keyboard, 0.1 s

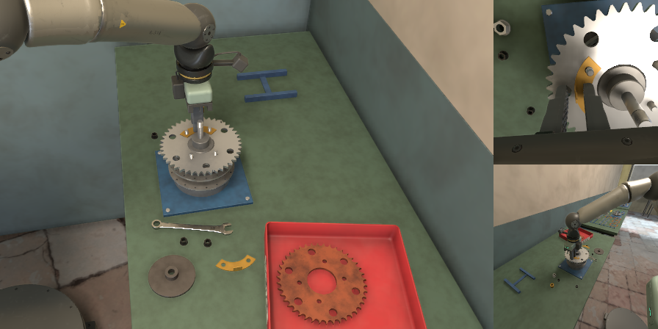R -75 659 742, 0 100 0, 23 0 -97, 16. Camera 777, 3 73 69, 100 -4 0

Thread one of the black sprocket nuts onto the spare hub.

> r5
